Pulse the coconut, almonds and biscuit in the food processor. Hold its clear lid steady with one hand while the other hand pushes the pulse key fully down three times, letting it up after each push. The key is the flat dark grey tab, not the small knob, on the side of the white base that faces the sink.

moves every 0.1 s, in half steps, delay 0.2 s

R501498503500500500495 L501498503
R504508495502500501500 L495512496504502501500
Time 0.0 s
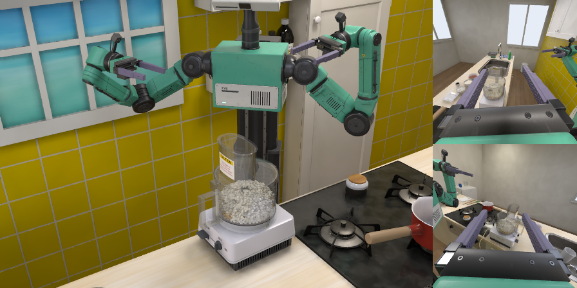C527 R450613585583507444444494417080e424662662 L562603583423507437437485576080e618669614

R508520484505502504486 L488532485512508502500
R513536469510504508500 L474554472520512503500
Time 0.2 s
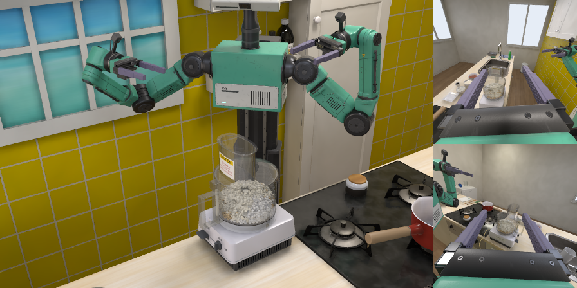C527 R451614584583508444444495417076e424662662 L561604583422507437437484576080e617670614

R517550457514506509490 L460570458526514503500
R518556451516506510500 L447574453531514503500
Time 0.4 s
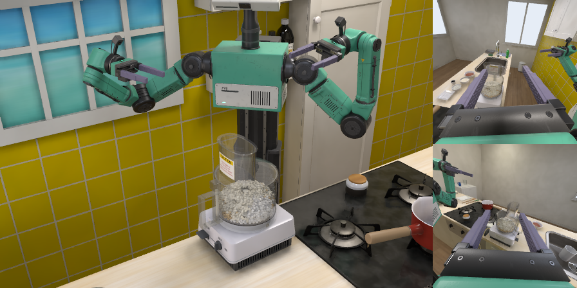C527 R452619580581513443443497418056e424661662 L557611579419512443442475578080e614674616

R518558451515506512491 L437568452536512500500
R517558453515508512500 L428556453535506498500
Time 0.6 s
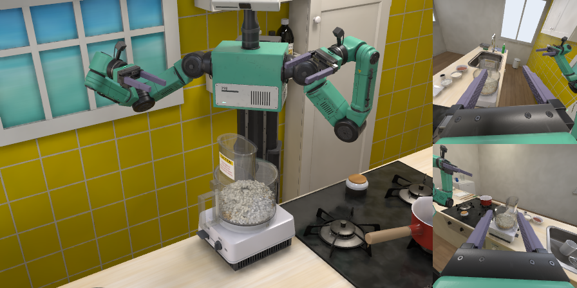C527 R454626574579520443442499419047e423661662 L551619573416518449446465577080e611678619

R519558454515508512490 L421546454534502495500
R519556454516506510500 L416536457533496491500
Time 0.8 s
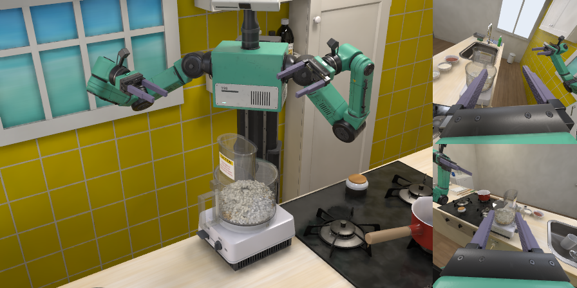C527 R456632569577526442439501421037e422659661 L542625568415526454448456573080e613676619

R517556453516506510500 L412528460532492488500
R515550459514506509491 L425520467527488489500
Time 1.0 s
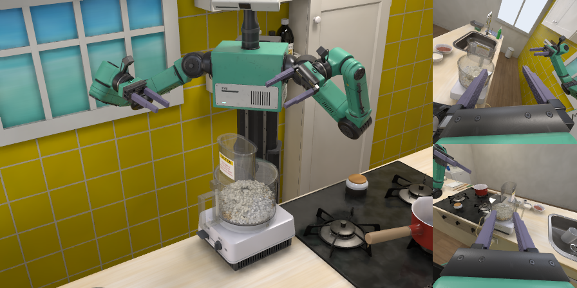C527 R458637565575531442438503421037e421658659 L535628564416532457446451568080e619668613

R512538468512506509500 L446512474519488490500
R511530476508506507500 L463504480514488490500e492434444
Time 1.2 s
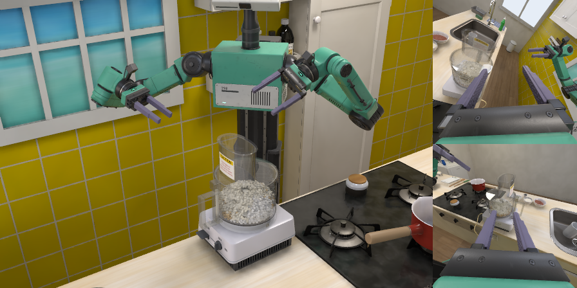C527 R459643560573537442437505423028e421657657 L526631560419541458441447560080e624654606

R512528479508504507491 L466500483512488491500e456480429
R515538471510504508500 L458502481515486488500e427490412
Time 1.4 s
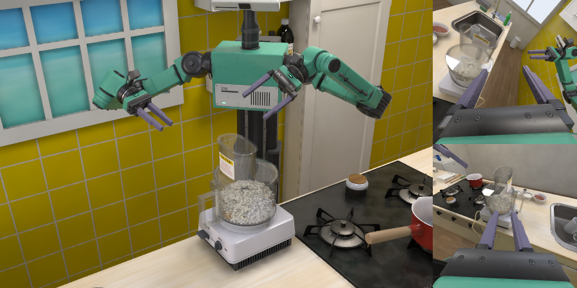C527 R460647557571541442435506424028e421656655 L522632558423547457436446555080e624646600

R515550459514506509491 L449506475518480481500e407476405
R517558453516508510500 L447508475517478476500
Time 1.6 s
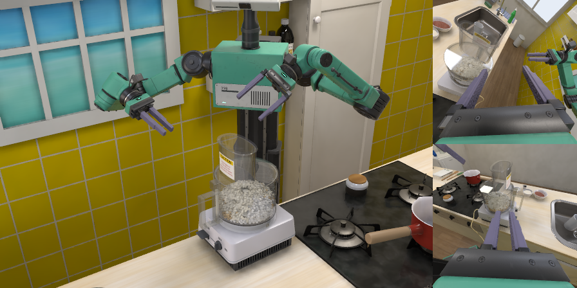C527 R463652552568546443433508426010e421656652 L516633555429555455430446546080e616646591

R519558454516508510490 L453506477517476476500
R519558458516506510500 L464506483514474478500
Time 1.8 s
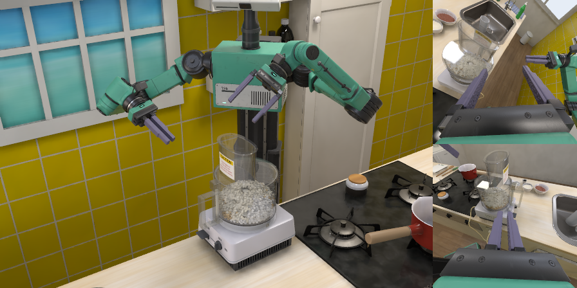C527 R464657548566551444432509428010e422656647 L511634552436562454423449539080e605642582

R521556459515506512500 L473508486513474477500
R523558459515506512500 L479510486513476477500
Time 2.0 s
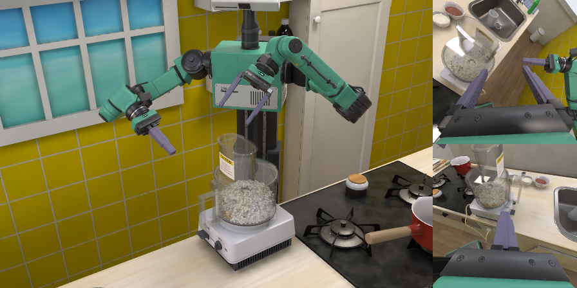C527 R466665542562558447429512430000e424657642 L506635550449571452414456526080e596637576

R524558458515508512500 L484512486511476474500
R522560457515508512500e516500472 L488514485511476474500e444450490
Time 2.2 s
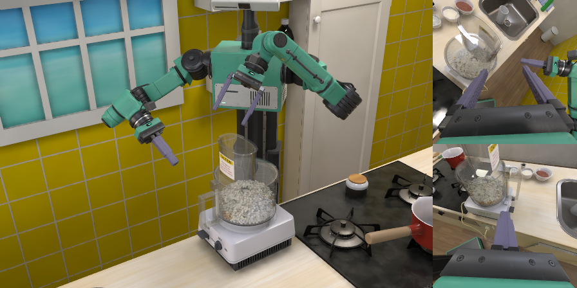C527 R468670538559562448428512432000e426657637 L504636548457576452410461518080e588633573

R521560459515508512500e532500448 L494516487511476476500e455446496
R522558461517506512500 L500518489509476476500e455450501
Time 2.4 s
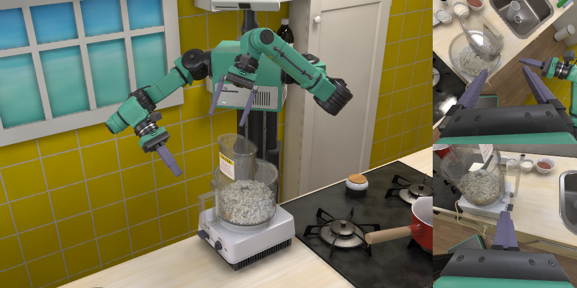C527 R470679532554569451425513435000e428657632 L502638546473584452404472506080e581627572

R526558463517506511500 L503520491509476476500e456458503
R525556466516508510500 L507520492508476477500e457464506
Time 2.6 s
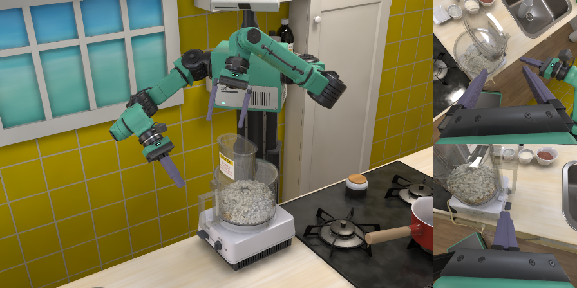C527 R473685527550574455423514438000e433657626 L502641545486587453402482496080e576622572

R523554470513506511500 L509518493508478477500e463468508
R519544477509506510500 L510516495507484481500e468474507
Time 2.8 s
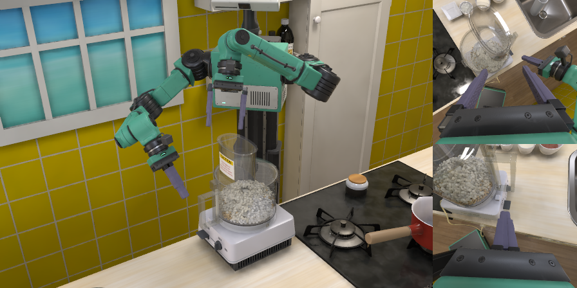C527 R475690524547577458422515440000e437657621 L502642544495589455401488489080e572618573

R516532485506504506500 L508512496505488487500e476482506
R511520493505502504500 L507506498503492492500
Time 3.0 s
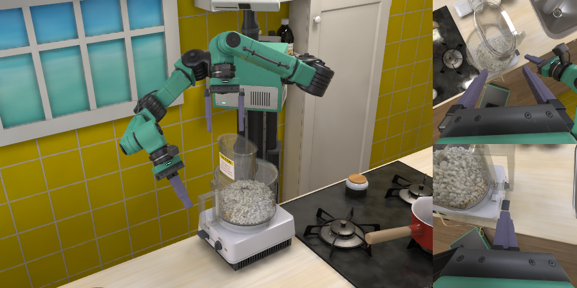C527 R477695521544580460420515442000e441656617 L503644543505590457402497482080e568614574

hold
R503498503
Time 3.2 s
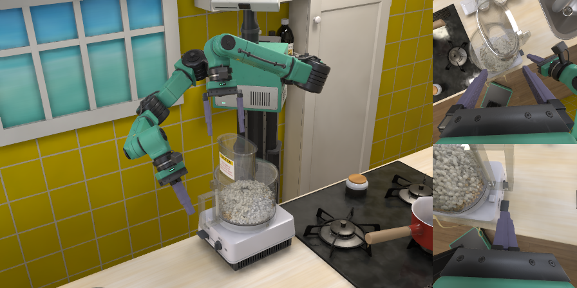C527 R478698520543582461419515443000e443656615 L504645542509591459402500479080e566613574

hold
hold
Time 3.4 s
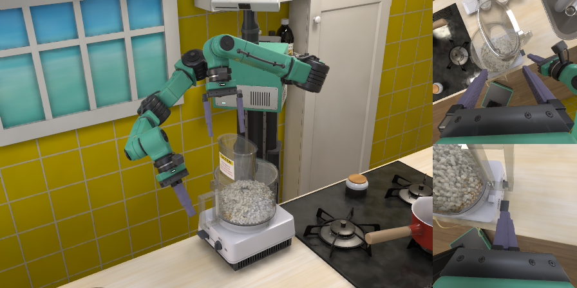C527 R478698520542582462419515443000e443656615 L504645542509591459402500478080e566613574

hold
hold
R503496503 L503500503
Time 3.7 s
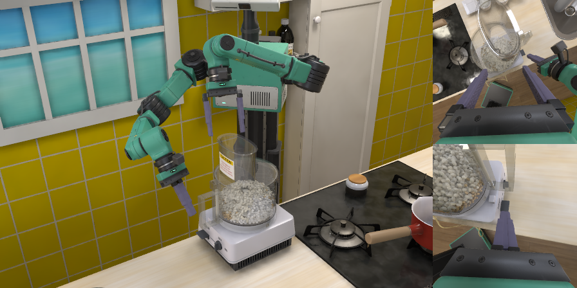C527 R478698520542582461419515443000e443656615 L504645542509591459402500479080e566613574

hold
hold
hold
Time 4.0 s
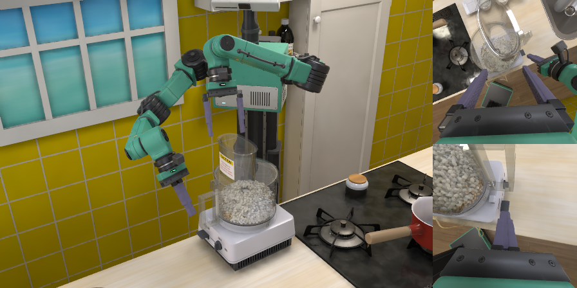C527 R478698520542582461419515443000e443656615 L504645542509591459402500479080e567613574

R511508493 L506518483e506496500
R521518482 L512540462e515496499
R528528476 L515552448e516506497
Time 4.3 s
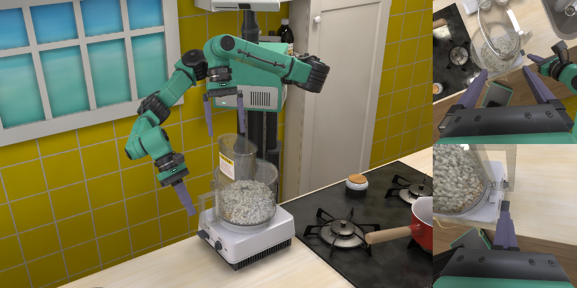C527 R478698520542582461419515443000e443656614 L504646542509591459402500479080e567613574

R528532476 L516554444e510516495
R521528482 L514544456
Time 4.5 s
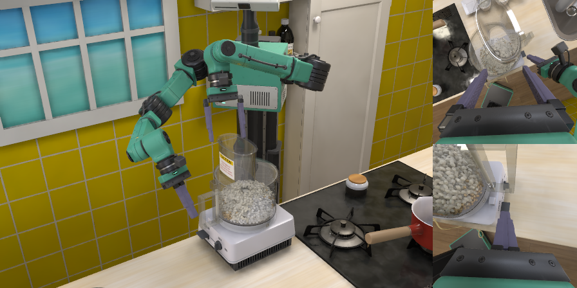C527 R481701518542582462419515443000e447656612 L505651537510591459402500478080e569613574

R512520491 L508528473
R504508499498502499500 L504514489
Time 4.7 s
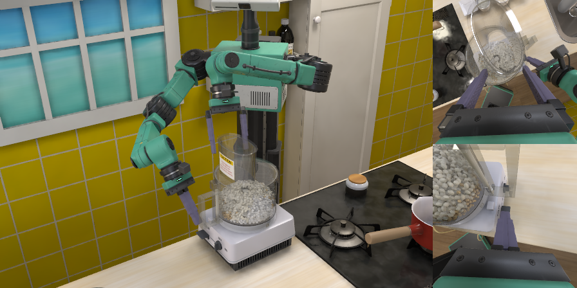C527 R483705515542582462419515443000e450656610 L507657531509591459402500478080e570615573

hold
R501496504
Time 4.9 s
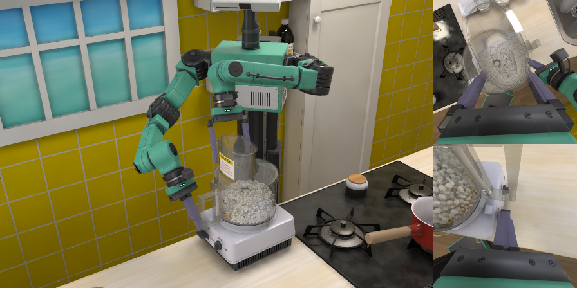C527 R484707514542582461419515443000e451656609 L507660528509591459402500478080e570616573

L501498504500500500497
hold
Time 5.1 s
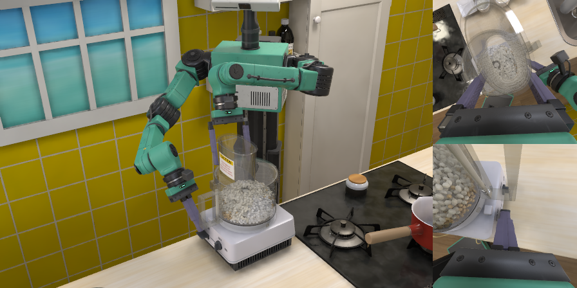C527 R484707514542582461419515443000e451656609 L507660528509591459402500479080e570616573

hold
L501498503498500499497
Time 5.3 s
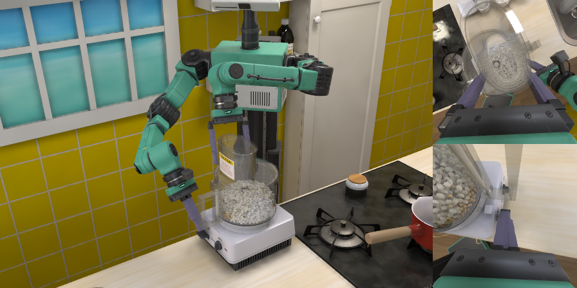C527 R484707514542582461419515444000e451656609 L507660528509591459402500479077e570616573

hold
L503498503500500500497
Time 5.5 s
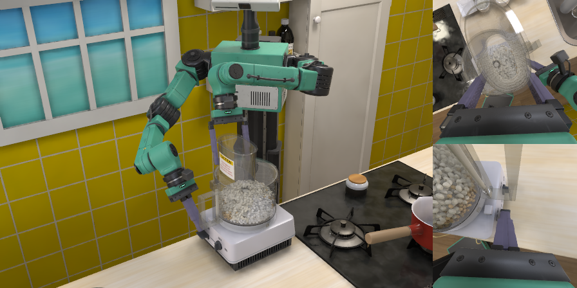C527 R484707514542582461419515444000e451656609 L507660528509591459402500479074e570616573

hold
L505498504499498502497
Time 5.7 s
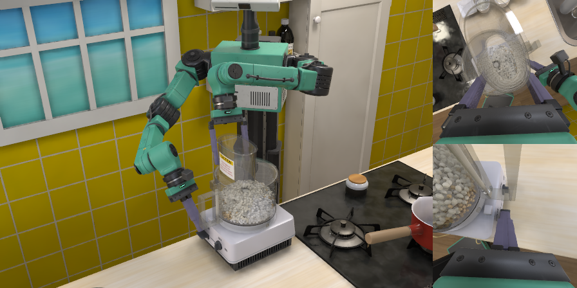C527 R484707514542582461419515443000e451656609 L507660528509590458402500479072e570616573

hold
L505498504500500500497
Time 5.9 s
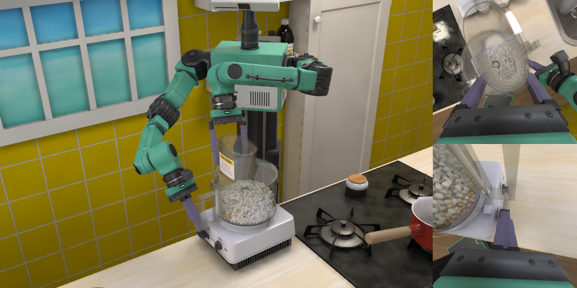C527 R484707514542582461419515443000e451656609 L507660528509591459402500479071e570616573

L506498502500500500497
L506498502500500500497
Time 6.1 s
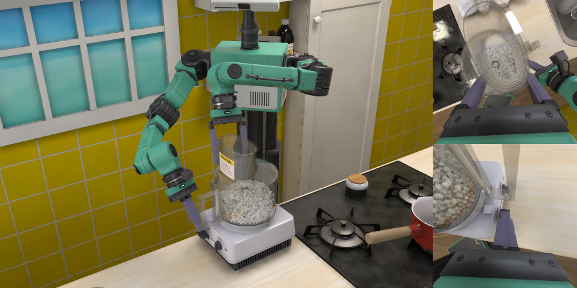C527 R484707514542582461419515443000e451656610 L507660528509590458402500478070e570616573

L506498502500500500497
hold
L506498502500500500497
hold
hold
R505496504
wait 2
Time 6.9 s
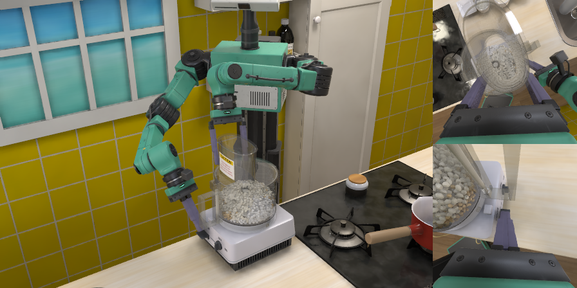C527 R484706514542582461419515443000e451656609 L507660528509590458402500478070e570616573

R503498503
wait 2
R503510503
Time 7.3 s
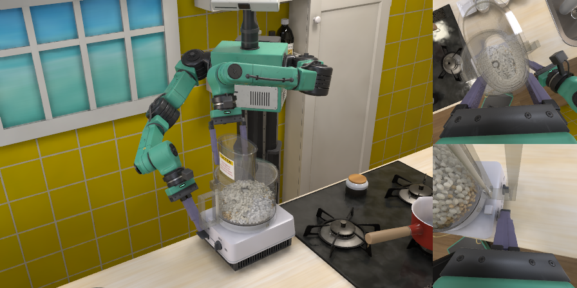C527 R484707514542582461419515443000e451656610 L507660528509590458402500478070e570616573

R503520503 L503498503
R505522504 L501498503
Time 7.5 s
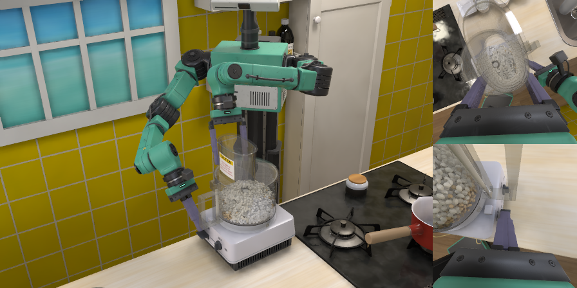C527 R484707514542582461419515444000e451656610 L507660528509590458402500478070e570616573

R503518503
R503512503
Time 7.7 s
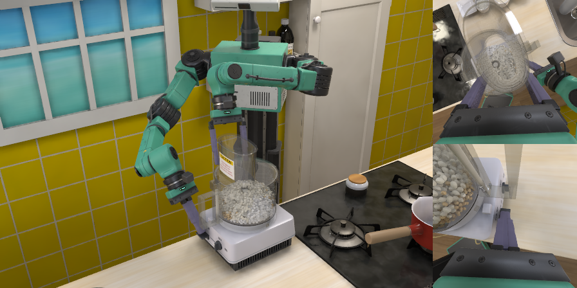C527 R484710514542582461419515444000e452657610 L507660528509590458402500478070e570616573

hold
L501498503500500500497
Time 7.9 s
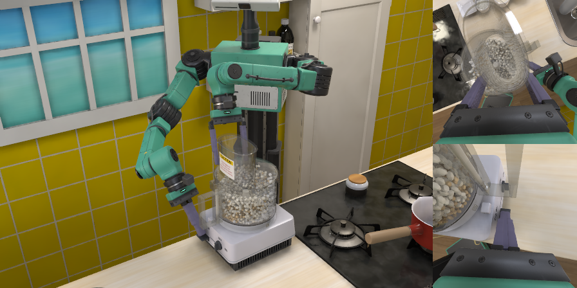C527 R484711514542581460419515443000e452657610 L507660528509590458402500478070e570616573

hold
hold
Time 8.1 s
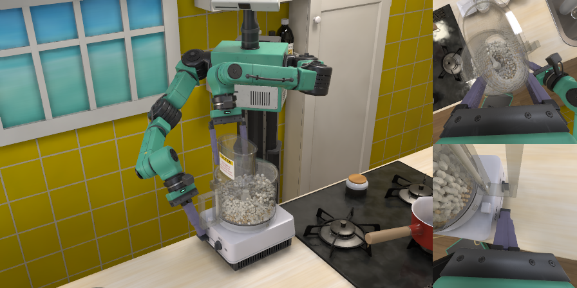C527 R484711514542582460419515443000e452657609 L507660528509590458402500478070e570616573

L501500503500500500497
hold
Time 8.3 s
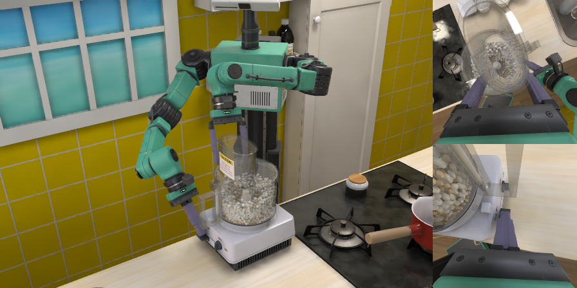C527 R484711514542582460419515443000e452657609 L507660528509590458402500478070e570616573

hold
R503490503
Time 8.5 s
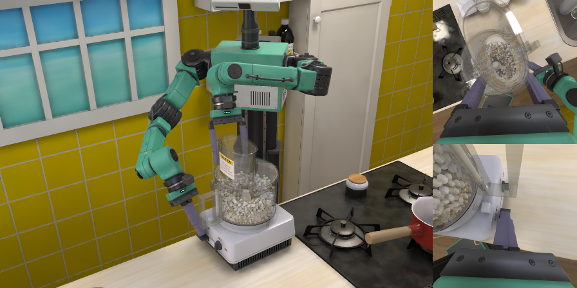C527 R484711514542582460419515443000e452657609 L507660528509590458402500478070e569616573

R503474503 L501500503500500500497
R503474503
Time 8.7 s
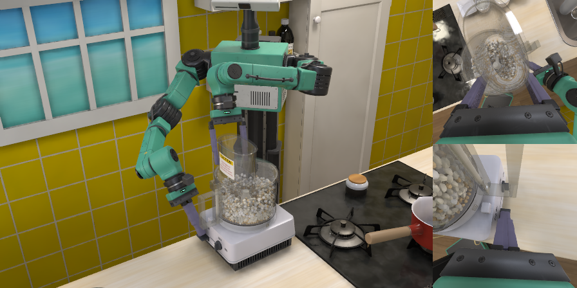C527 R484709514542582461419515444000e452657609 L507660528509590458402500478070e569616573

hold
R501504503
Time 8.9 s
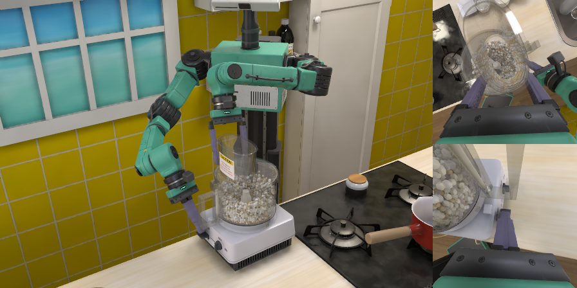C527 R485707514542582461419515444000e451656609 L507660528509590458402500478070e569616573

R501518503
R501522503
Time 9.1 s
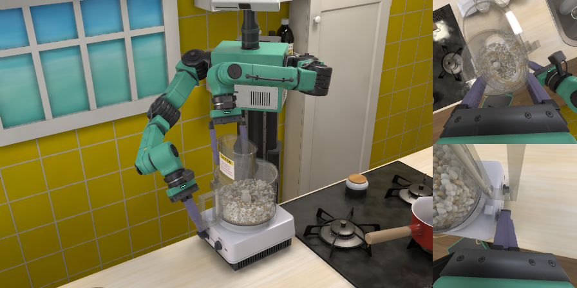C527 R485708514542582461419515444000e452656609 L507660528509590458402500478070e569616573

R501518504
R501510504
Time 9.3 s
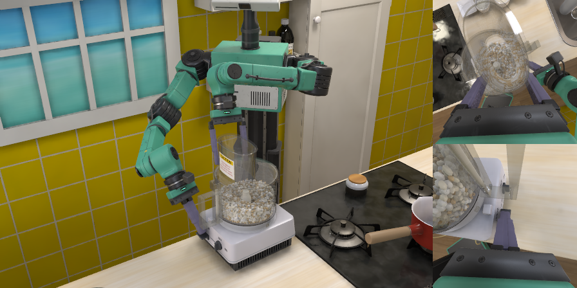C527 R485710514542582461419515443000e452657609 L507660528509590458402500478070e569616573

hold
hold
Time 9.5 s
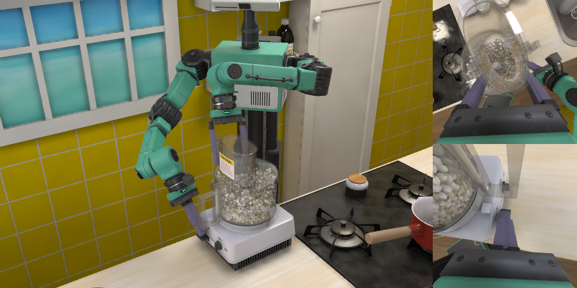C527 R485711514543581460419515443000e452657609 L507660528509590458403500478070e569616573

R501504504
R501490504
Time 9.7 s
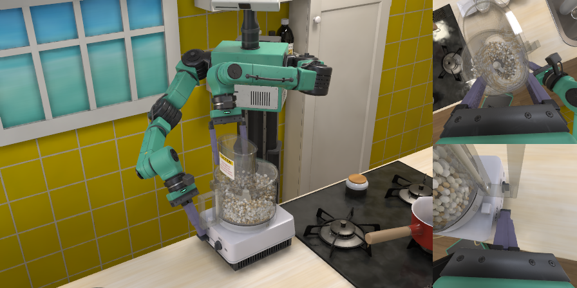C527 R485711514543581460419515443000e452657609 L507660528509590458403500478070e569616573

R501476504
R501476504
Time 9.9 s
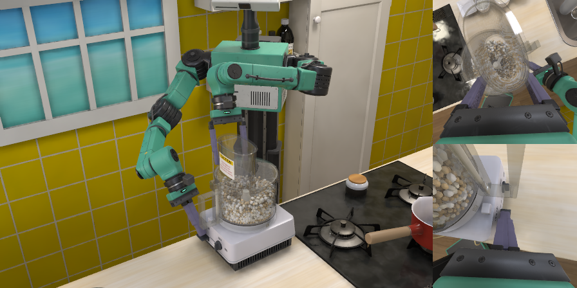C527 R485710514542582461419515443000e452657609 L507660528509590458403500478070e569616573

R499486502
R501504503
